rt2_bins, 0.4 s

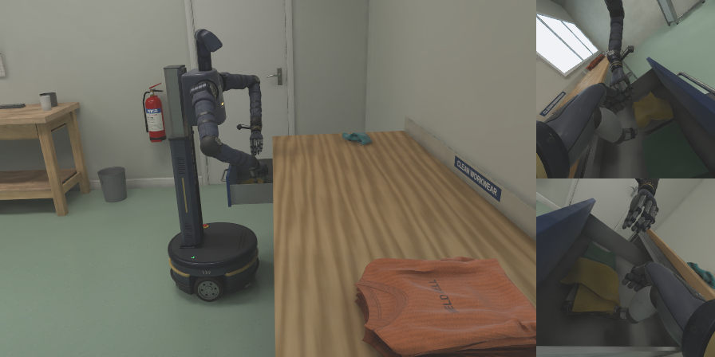R 300 -101 684, 7 34 -94, 20 92 34, 46, tips 15 17 124, 21 77 125, 4 77 125, -13 78 122, -28 80 109. L 269 96 768, 1 -37 -93, -3 93 -37, 44, tips 15 -18 125, 21 -77 126, 4 -76 125, -13 -77 121, -27 -79 109. Base. Camera 479 -2319 1490, -5 94 -34, 100 4 -4

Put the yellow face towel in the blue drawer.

0 128 128 123 128 128 128 134 128 128 128 128 128 128 128 128 128 128 128 128 128 128 128 128 128 128 128 128 128 138 128 128 128 128 128 128 128 128 128 128 128 128 128 128 128 128 128 128
